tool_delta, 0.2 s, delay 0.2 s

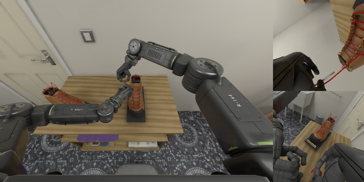R -67 414 411, 13 95 -28, -98 17 12, 0, tips 14 33 91, 16 43 92, 5 38 54, -8 36 48, -18 34 44. L -67 436 391, -18 18 97, -98 0 -18, 6, tips 15 -26 90, 15 -53 91, 5 -37 62, -8 -34 55, -18 -32 50. Base. Head 0 50. Camera 718, 0 77 64, 100 0 0

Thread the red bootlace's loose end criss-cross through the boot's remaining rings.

R500500500500500500501t501505497i501495496m500500500r500500500l500500500 L503496522500503500501t500500500i500500500m500500500r500500500l500500500 B500500500 E500500
